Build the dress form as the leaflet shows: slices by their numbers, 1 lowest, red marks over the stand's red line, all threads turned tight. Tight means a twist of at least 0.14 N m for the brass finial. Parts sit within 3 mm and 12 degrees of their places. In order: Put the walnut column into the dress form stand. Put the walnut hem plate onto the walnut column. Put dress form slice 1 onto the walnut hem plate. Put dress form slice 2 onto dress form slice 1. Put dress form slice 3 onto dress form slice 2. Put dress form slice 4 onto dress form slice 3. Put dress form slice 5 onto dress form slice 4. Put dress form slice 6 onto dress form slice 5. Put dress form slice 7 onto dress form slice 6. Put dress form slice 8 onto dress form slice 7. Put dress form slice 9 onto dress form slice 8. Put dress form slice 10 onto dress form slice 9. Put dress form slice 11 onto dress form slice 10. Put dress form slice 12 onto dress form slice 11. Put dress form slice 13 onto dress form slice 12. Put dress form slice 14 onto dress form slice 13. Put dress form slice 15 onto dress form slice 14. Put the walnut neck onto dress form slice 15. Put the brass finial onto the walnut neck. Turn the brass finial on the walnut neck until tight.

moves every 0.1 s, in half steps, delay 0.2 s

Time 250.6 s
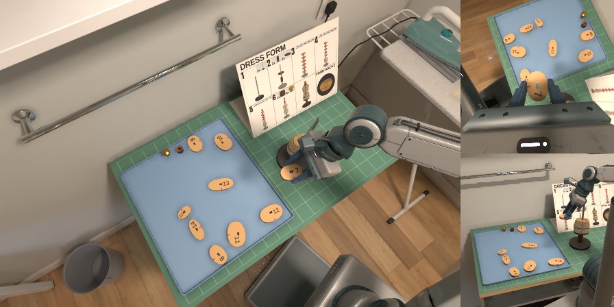C567 R545660304456589488473500596041e640596259

R551442537500510500500
R539456538500508500500
R523472534500506500500
R512488526500504500500
R504498515
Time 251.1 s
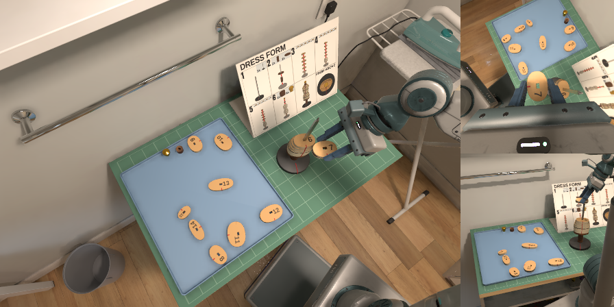C567 R560642313454588492482500598041e645595251

R502498505500502500500
hold
hold
hold
hold
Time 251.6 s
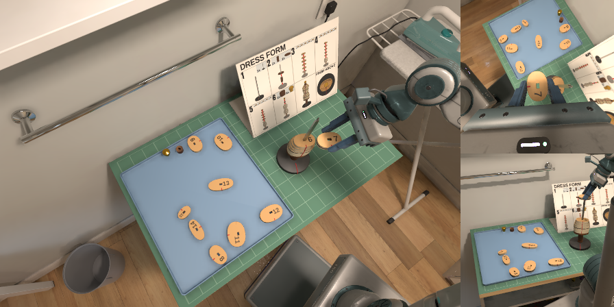C567 R562641317454588493485500599041e644594252

R498500508
R498502517
R498502530
R499502542e490516538
R497504550
R497506555
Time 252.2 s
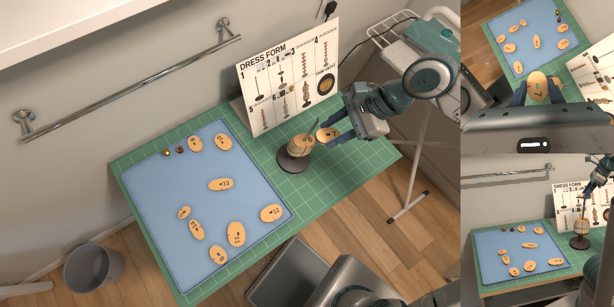C567 R561641321454588493485500599041e642595255

R498506553
R498508548
R498512535
R497512523
R499514511
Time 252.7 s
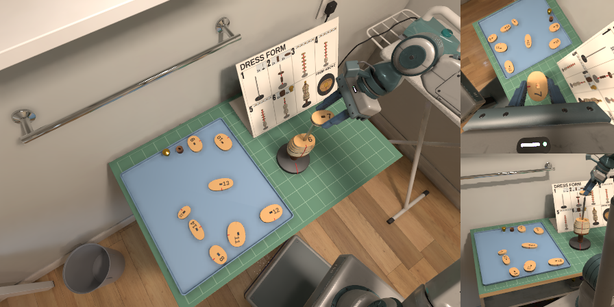C567 R561642335454588493484500599041e638600266

R501516503499500502500
R502518501
R500518500e509510504
R498512499
hold
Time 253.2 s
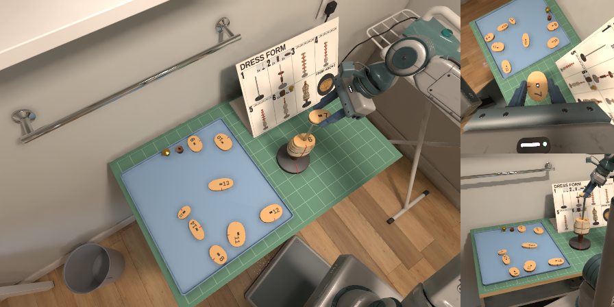C567 R561647337453588492485500599041e637602269

hold
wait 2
R500506500
R500516500
R500528500
R500538500
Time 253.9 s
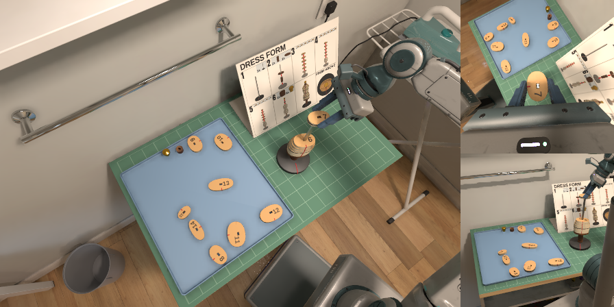C567 R561648337453588493485500599041e638603269

R500550500e513518506
R500566500e515524510
R500586500e518530513
R500594500e517532515
R500582500e513530513
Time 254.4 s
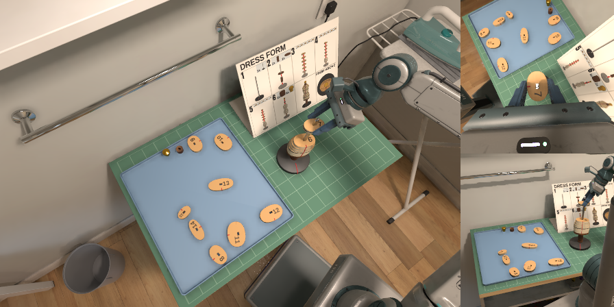C567 R561662337453588492484500599041e642608272

R500560500e508522511
R500540500e505514507
R500526500e504508504
Re502504501
R500504500
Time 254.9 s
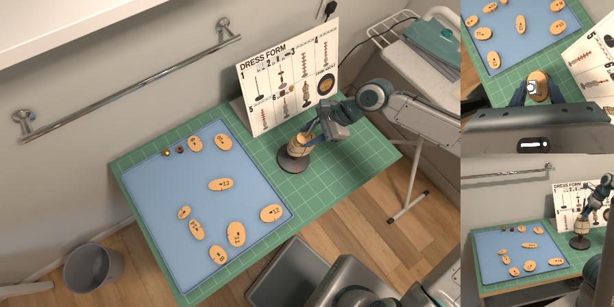C567 R561679337453588492484500599041e644614274

hold
hold
R500502500500500500517
hold
hold
